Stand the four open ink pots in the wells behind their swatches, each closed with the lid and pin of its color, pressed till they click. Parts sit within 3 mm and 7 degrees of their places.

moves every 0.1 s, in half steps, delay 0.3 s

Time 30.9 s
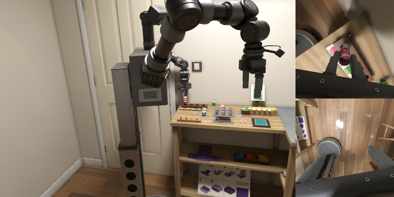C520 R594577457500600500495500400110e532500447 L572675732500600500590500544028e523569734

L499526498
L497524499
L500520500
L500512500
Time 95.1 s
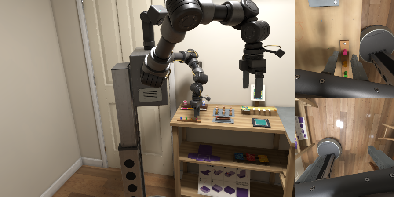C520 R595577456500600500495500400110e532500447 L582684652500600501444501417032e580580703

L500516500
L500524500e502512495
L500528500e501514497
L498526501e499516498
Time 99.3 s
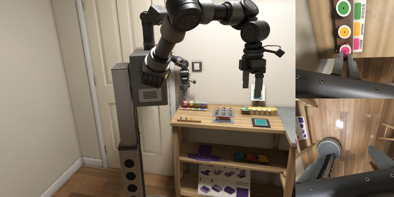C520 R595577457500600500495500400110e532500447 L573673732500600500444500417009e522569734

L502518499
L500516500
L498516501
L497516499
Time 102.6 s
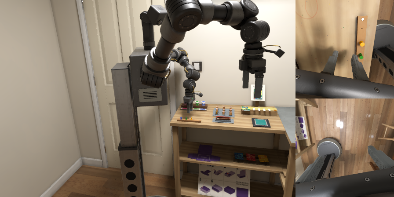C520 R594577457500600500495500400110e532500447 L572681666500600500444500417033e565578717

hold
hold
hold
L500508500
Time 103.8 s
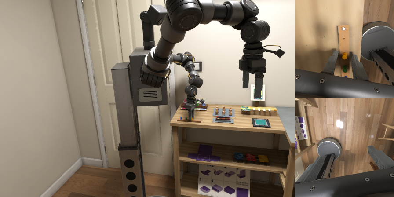C520 R594577457500600500495500400110e532500447 L572689655500600500444500417033e574586708

L500500500500500500467
L500500500
hold
hold
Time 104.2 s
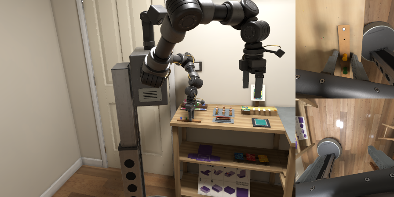C520 R594577456500600500495500400110e532500447 L573690655500600500444500417033e574587708

hold
hold
L500494500
L500482500
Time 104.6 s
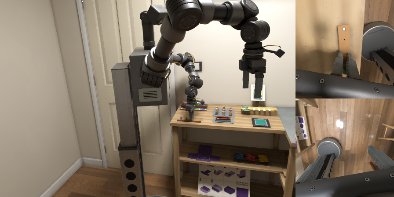C520 R595577457500600500495500400110e532500447 L573691655500600500444500417009e574587708

L501474506
L503472516
L507474536
L510478559
L513480581e434462559
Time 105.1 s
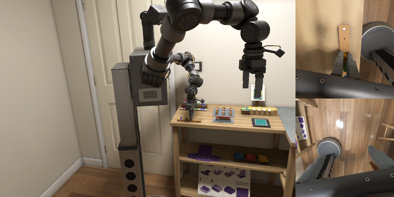C520 R595577457500600500495500400110e532500447 L573687656500600500444500417009e574585709

L516480598e421462560
L517480606e416466553
L518480608
L518480610
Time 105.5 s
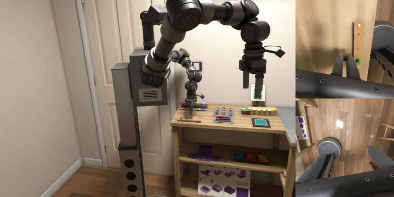C520 R595577456500600500495500400110e532500447 L575682667500600500444500417009e564578718

L518480610
L521480611
L518480610
L518480610
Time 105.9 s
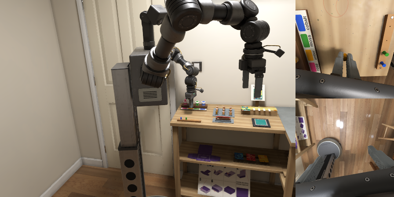C520 R594577457500600500495500400110e532500447 L579678690500600500444499417009e547572728

L518482608
L516490589
L511498561
L508500534
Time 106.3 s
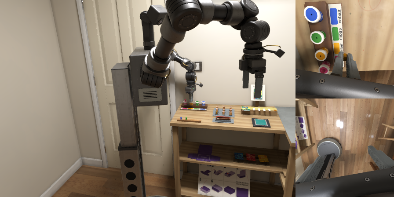C520 R594577457500600500495500400110e532500447 L583674713500600499444499417009e536570732

L503500512
L501500502
hold
hold
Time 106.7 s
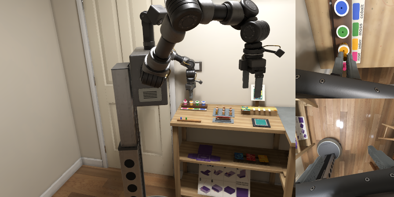C520 R595577457500600500495500400110e532500447 L585673728500600500444500417009e534570732

L499512498
L501522497
L501522497
L500518500
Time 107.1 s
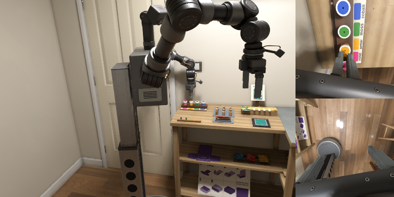C520 R594577457500600500495500400110e532500447 L585673728500600500444500417009e534570732

L498516501
L500514500
L500516500e512498497
L500518500
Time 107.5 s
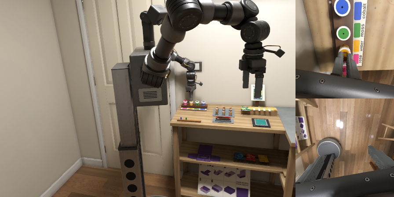C520 R595577457500600500495500400110e532500447 L585677728500600500444500417009e536571731

L500514500
hold
hold
L500504500
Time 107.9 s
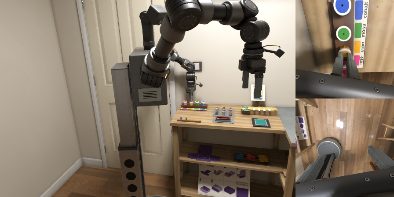C520 R594577456500600500495500400110e532500447 L585680728500600500444500417009e538571731

L500502500498500501512
hold
hold
hold
hold
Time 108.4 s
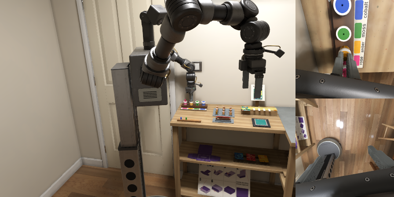C520 R594577457500600500495500400110e532500447 L585680728500600500444500417009e538571731

L500500500
hold
hold
L500496500
L500484500
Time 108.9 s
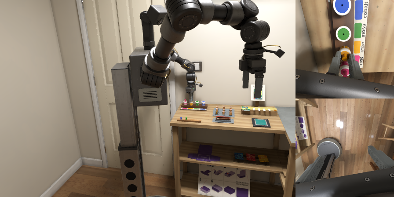C520 R594577457500600500495500400110e532500447 L585680728500600500444500417021e538571731

L497472493
L489474463500508500500
L476486430500516500512
L471498406500522500500
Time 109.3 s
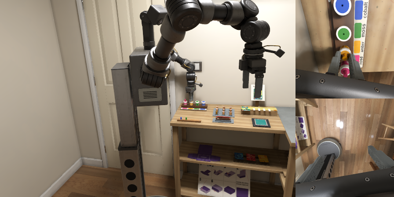C520 R595577457500600500495500400110e532500447 L585678728500600500444500417021e537571731

L466506395500524500500
L466510390500524500500
L464512391500524500500
L465514393498524501500e551508482
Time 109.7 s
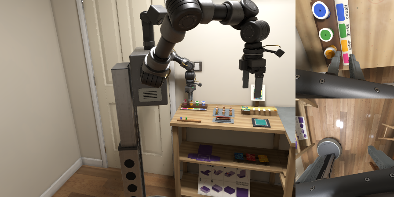C520 R594577457500600500495500400110e532500447 L581675715500600500436500423028e535570732

L465514393498524501500
L467512392498524501500
L465514393500522500500
L468516394500522500500
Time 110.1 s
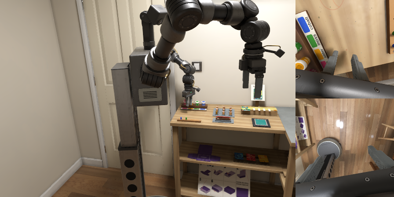C520 R594577457500600500495500400110e532500447 L574678692500600500424500435033e542572730

L469516402498522501500
L478516427498516501500
L485514454500508500500
L493510479
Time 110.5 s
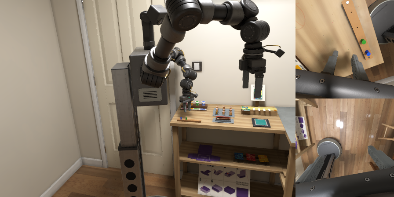C520 R594577457500600500495500400110e532500447 L567681670500600500414501449033e559578721

hold
hold
hold
L499514503
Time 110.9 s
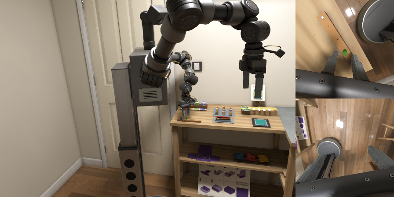C520 R595577456500600500495500400110e532500447 L563683658500600500410500456033e570584713

L499528503
L499534503
L498528501
L498518501
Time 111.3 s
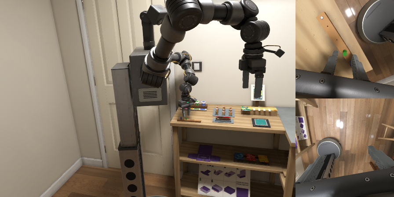C520 R594577457500600500495500400110e532500447 L563685658500600500410500456033e569585713

hold
hold
L500500500500500500467
L500500500
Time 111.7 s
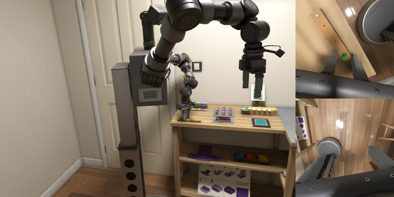C520 R595577457500600500495500400110e532500447 L563690659500600500410500456033e568588712

hold
hold
hold
hold
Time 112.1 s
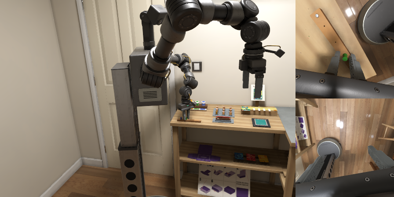C520 R594577456500600500495500400110e532500447 L563691659500600500410500456017e568588713

L500498500
L500488500
L501478502
L505472511
L511472521
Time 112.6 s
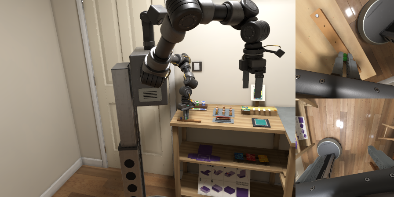C520 R595577457500600500495500400110e532500447 L563690659500600500410500456009e568588713

L523476543
L533480562
L543480581
L547480591
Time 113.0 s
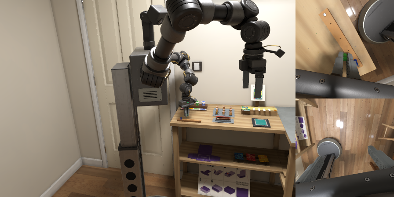C520 R595577456500600500495500400110e532500447 L565684662500600500410500456009e566584715

L551480598500500500500
L551480598
L552480597
L553480599
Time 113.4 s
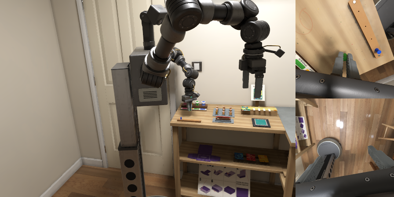C520 R594577457500600500495500400110e532500447 L574680679500600500410500456009e554577724

L551480598
L553480599
L552482597
L547486589e520490496
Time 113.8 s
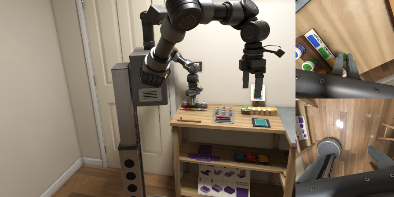C520 R594577457500600500495500400110e532500447 L585676700500600499410500456009e544572729

L535492566
L525498544
L510502519
hold
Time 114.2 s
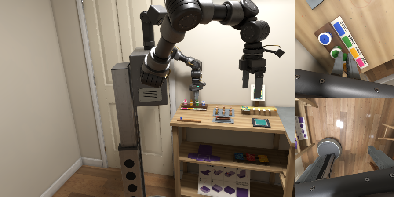C520 R594577457500600500495500400110e532500447 L595673720500600499410500456009e544570729

hold
hold
L500500500
L500506500
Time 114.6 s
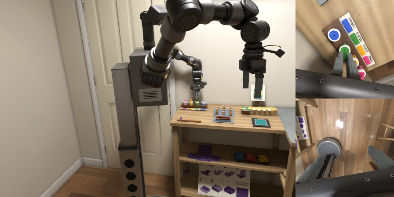C520 R595577457500600500495500400110e532500447 L598673724500600500410500456009e546570728

L500516500
L500522500
L500520500
L500516500
L500514500
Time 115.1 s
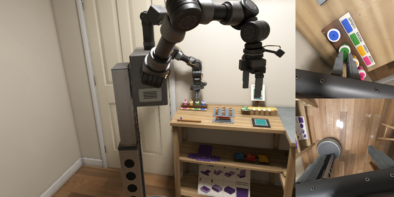C520 R595577457500600500495500400110e532500447 L597674724500600500410500456009e547571728

L499516498
L500518500
L500516500
hold
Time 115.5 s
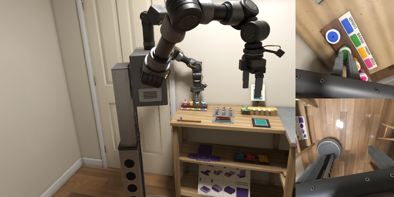C520 R594577457500600500495500400110e532500447 L598678724500600500410500456009e548572727

hold
L500504500
L500502500499500503512
L500500500
L500500500500500500500
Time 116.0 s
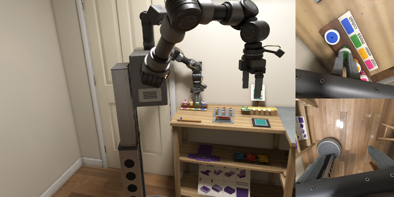C520 R594577456500600500495500400110e532500447 L598680724500600500410500456009e549573727

hold
L497496499
L498484501
L498474496500502500500
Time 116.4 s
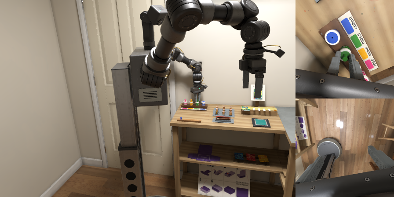C520 R595577457500600500495500400110e532500447 L598680724499600500410499456021e549573727

L486476478498512501500
L472484455497522499512
L459492439497530499500
L454500428497534499500
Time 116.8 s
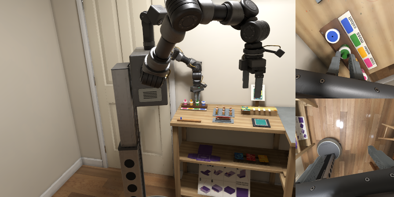C520 R594577457500600500495500400110e532500447 L597677723500600500410500456021e548572728

L450506424496536500500
L450508424496536500500
L449510426496536500500
L449510426496536500500
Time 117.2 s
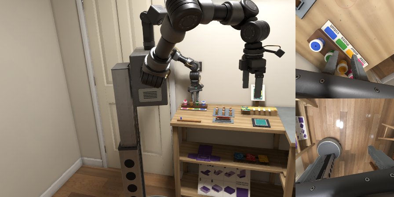C520 R594577457500600500495500400110e532500447 L590675712500600498403500475033e542571730

L448510424496538500500e509504496
L448508424496538500500e517504493
L450508428494536502500
L447510427494536502500
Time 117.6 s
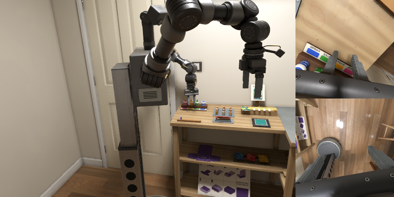C520 R595577457500600500495500400110e532500447 L579677696500600496400500501033e540572730

L447512427496536502500
L445512428496536502500
L447512431496534502500
L452512438496530502500e547524473
